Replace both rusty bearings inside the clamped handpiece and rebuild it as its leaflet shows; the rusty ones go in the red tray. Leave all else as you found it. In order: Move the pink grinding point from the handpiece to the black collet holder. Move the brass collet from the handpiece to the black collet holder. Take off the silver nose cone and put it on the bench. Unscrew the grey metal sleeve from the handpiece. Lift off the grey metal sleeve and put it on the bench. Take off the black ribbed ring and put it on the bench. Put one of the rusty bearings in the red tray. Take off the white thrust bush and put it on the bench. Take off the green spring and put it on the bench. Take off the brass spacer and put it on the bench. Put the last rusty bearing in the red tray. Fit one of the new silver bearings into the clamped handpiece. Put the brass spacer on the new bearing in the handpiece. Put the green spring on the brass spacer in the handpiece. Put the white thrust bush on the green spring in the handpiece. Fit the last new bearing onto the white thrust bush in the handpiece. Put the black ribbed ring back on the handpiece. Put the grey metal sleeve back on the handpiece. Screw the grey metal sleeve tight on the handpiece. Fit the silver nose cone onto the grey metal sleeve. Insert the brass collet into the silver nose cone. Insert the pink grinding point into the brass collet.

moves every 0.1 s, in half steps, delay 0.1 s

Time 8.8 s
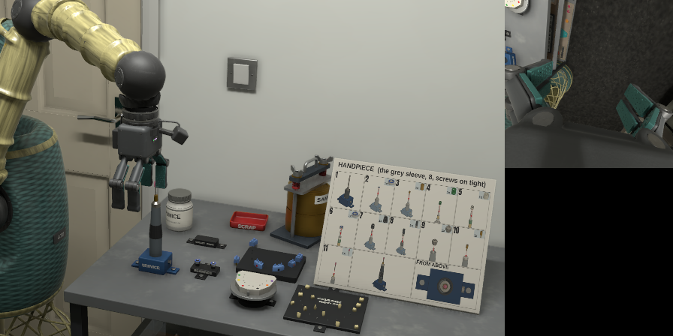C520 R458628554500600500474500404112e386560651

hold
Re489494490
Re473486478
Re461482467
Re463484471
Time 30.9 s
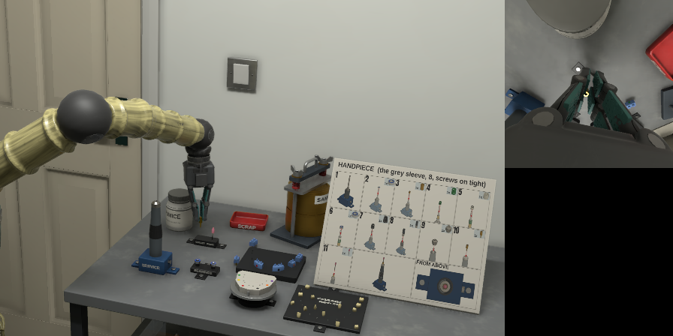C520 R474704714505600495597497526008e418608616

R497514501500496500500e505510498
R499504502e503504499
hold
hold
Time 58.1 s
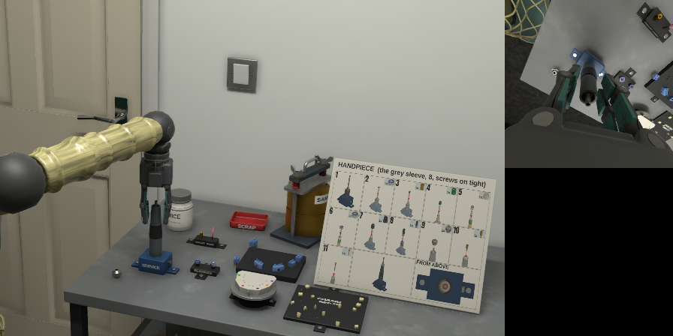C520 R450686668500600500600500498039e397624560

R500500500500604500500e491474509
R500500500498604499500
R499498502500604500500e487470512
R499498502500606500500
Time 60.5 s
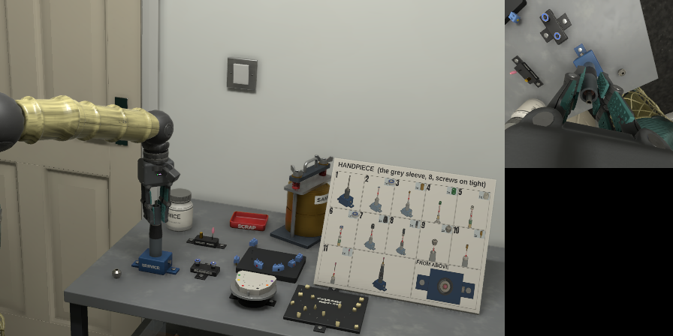C520 R449685668501600499417500444023e386600570

R499500502501394503500e523546476
R499500502502394501500
R499500502502394501500e519542480
R499500502499394502500
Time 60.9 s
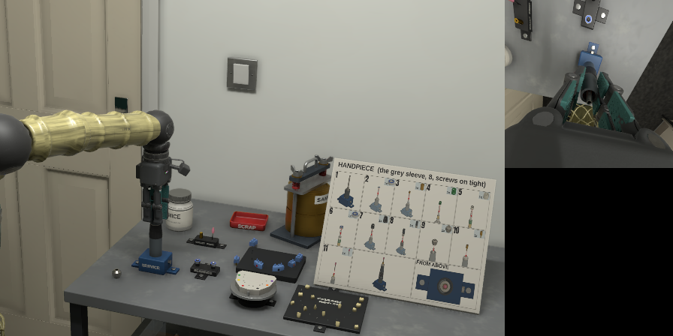C520 R449685668500600500481500402023e390609565

R499500502499394502500e518540487
R499500502500394500500
R499500502502394501500e515536487
R499500502501394503500
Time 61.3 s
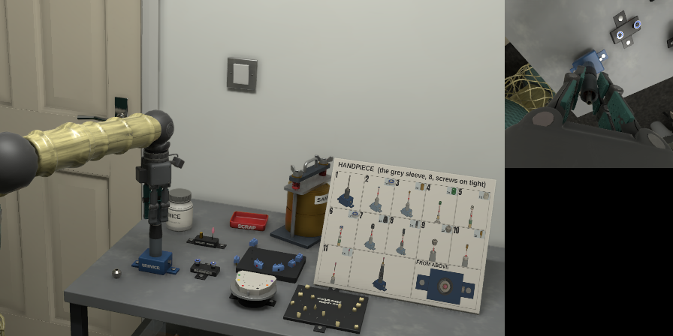C520 R449685668501600499556499417023e394617562

R499500502499394502500e516532490
R499500502502394501500
R499500502501394503500e513532491
R499500502499394502500
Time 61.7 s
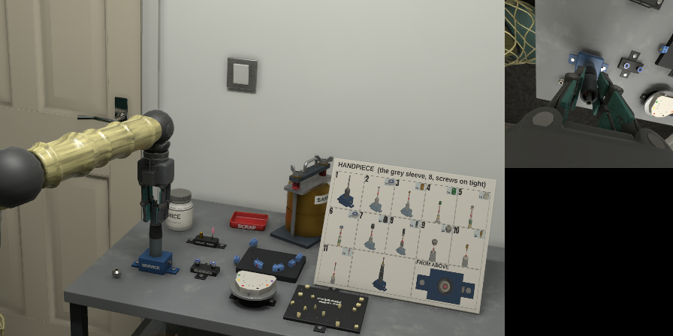C520 R449685668500600500598500481023e397623560

R499500502499394502500e512528495
R499500502502394501500
R499500502501394503500e512526495
R499500502499394502500
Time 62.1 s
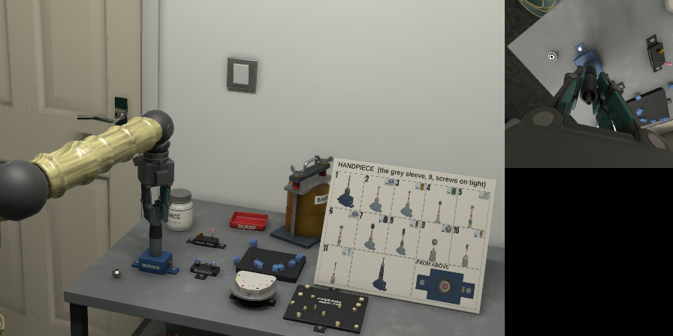C520 R450685668501600500583500556023e399629559

R499500502499402502500e511524496
R499500502500438500500
hold
hold
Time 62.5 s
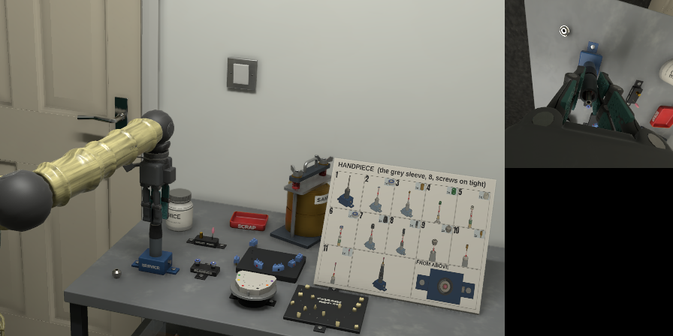C520 R450685668501600500531500595023e401633558

hold
R499500502500544500515
R499500502500586500500e494482504
R499500502500604500500
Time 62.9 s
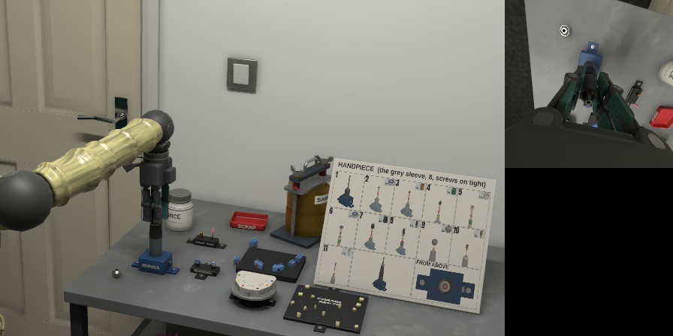C520 R450685668500600500541500591024e400632558

R499500502500606500500e491478504
R500498500500606500500
R500500500500606500500e489476504
R499498502501606498500
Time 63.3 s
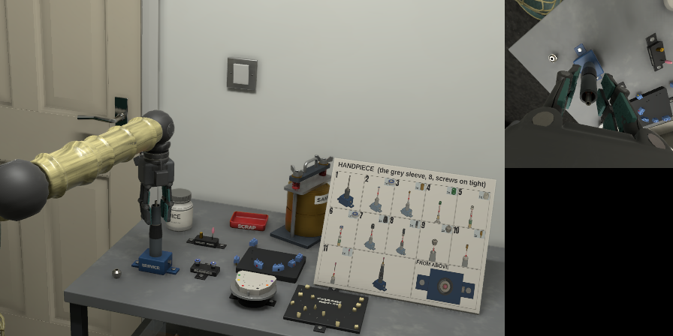C520 R449685668500600500593500536038e398628559

R499500502498606499500e488474505
R500498500498606499500
R499500502500606500500e487474507
R499498502501604498500
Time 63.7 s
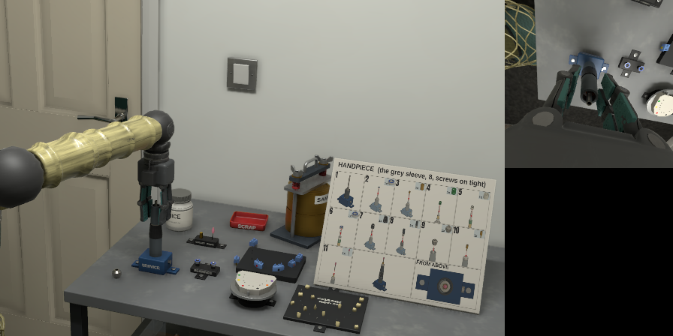C520 R450685668500600499592500460038e396622561

R500500500501606498500e487472509
R500498500500606500500
R499500502500604500500e487468512
R499498502500604500500
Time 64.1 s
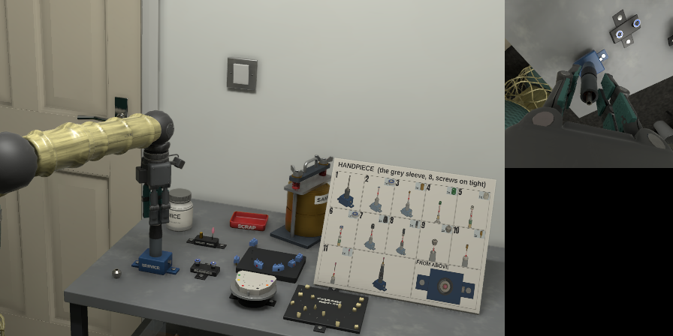C520 R450685668500600500536500407038e393615563

R499500502500606500500e484466514
R500498500500606500500e483466516
R500498500498604499500e482464518
R500498500498604499500
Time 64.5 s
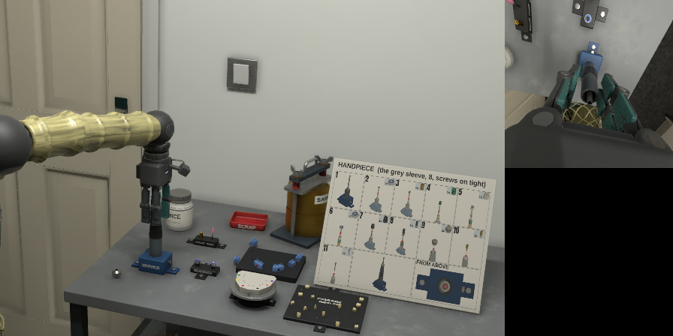C520 R450685668500600500460500408038e389608566

R499500502501606498500e479456525
R499498502501606498500e478458522
R497498501500604500500
R500500500500606500500e474452534
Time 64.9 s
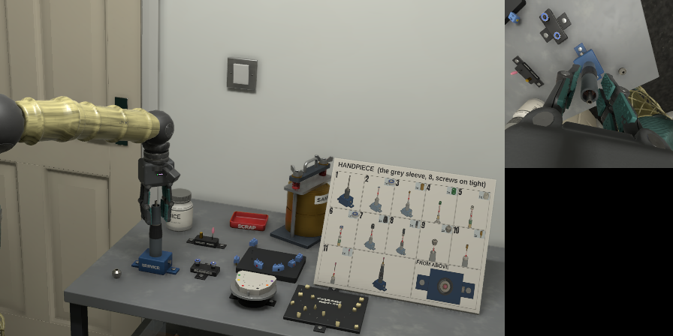C520 R449685668500600500407500463038e385598571

R499498502498598499477e477456533
R499498502498564499500
R500498500500518500500
R500500500500462500500e509520482
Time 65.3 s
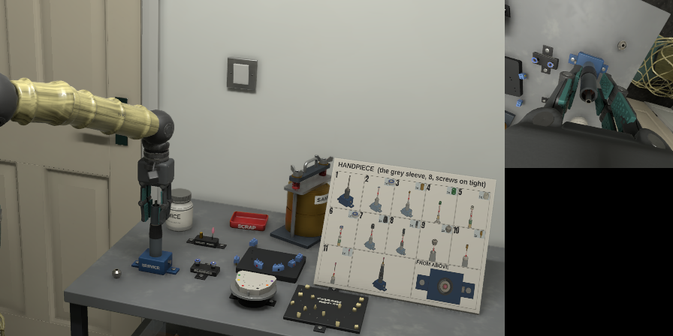C520 R449685668500600499404500528025e380589578

R499500502500418500500
R500500500502400501500e526550461
R500500500502394501500e528554462
R500500500500394500500e525552468
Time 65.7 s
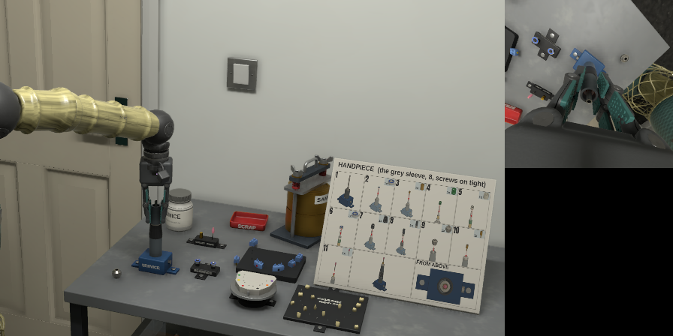C520 R449685668500600499402500481024e383596573

R499500502500394500500
R499500502500396500500e522544478
R499500502502396501500
R499500502501396503500e521542479
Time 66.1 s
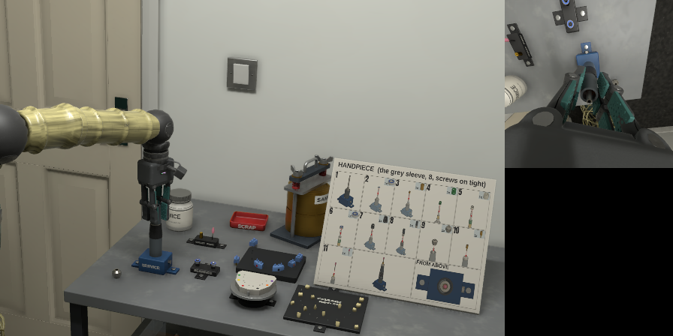C520 R449685668501600499444500417023e388605567

R499500502499394502500
R499500502500394500500e519540485
R499500502500396500500
R500500500501396503500e515536487
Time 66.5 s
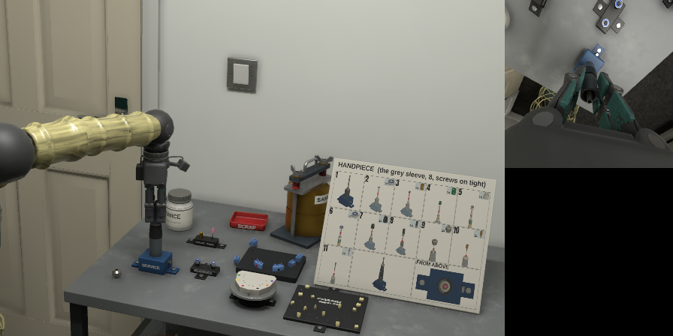C520 R449685668500600499518499402023e392613563

R499500502499396502500
R499502502500396500500e515532492
R499500502500396500500
R499500502501396503500e513532491
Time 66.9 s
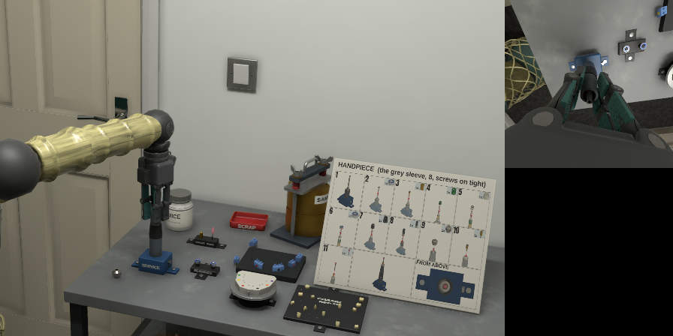C520 R449685668501600499581499442023e395620561

R499500502499396502500
R499500502500396500500e513528493
R499500502500396500500
R499498502501394503500e512528495
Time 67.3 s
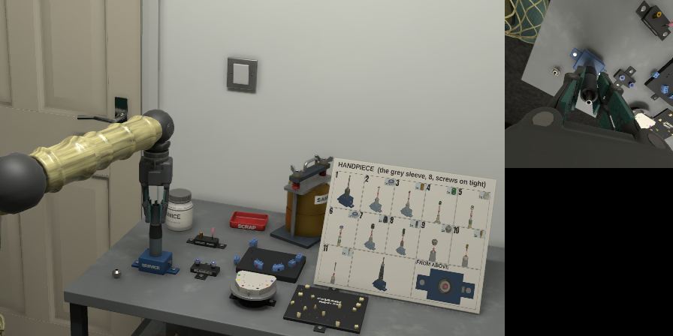C520 R449685668500600499599500516023e398626560

R499498502501394503500
R499496502500394500500e511526496
R499496502500396500500
R499496502500428500500
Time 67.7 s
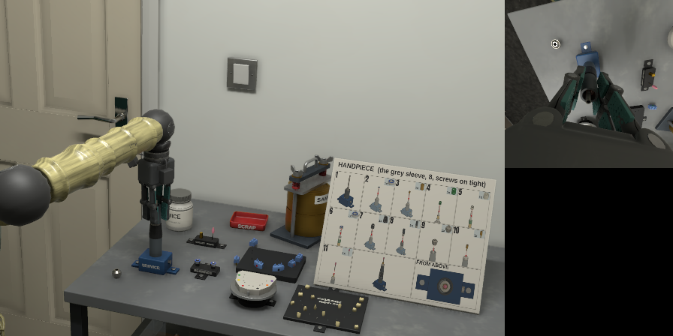C520 R450684668500600500559500581023e400632559

R499498502500470500500
hold
hold
R500484500500508500500
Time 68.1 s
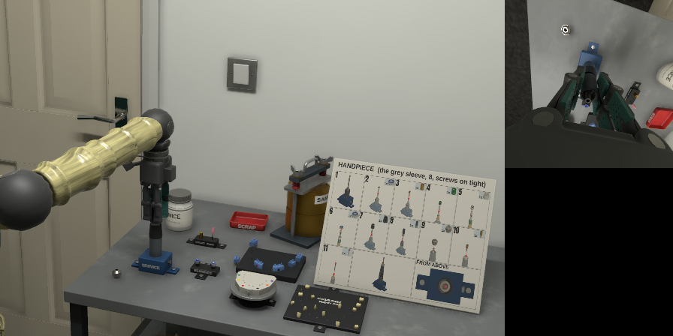C520 R449684668501600500530500595023e401633558

R500466500500514500500
R499448502500516500500e496482507
R499440502500518500500e495480506
R499438502499518502500e493472510
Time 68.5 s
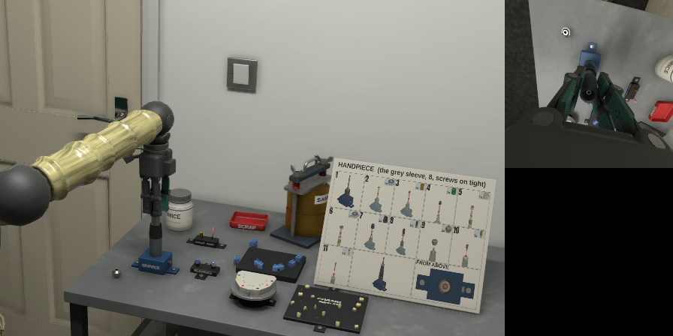C520 R449678668501600500537500593023e400630559

R499436502500518500500e493472510
R499438502500518500500
R498442504500516500500
R494452513499516502500
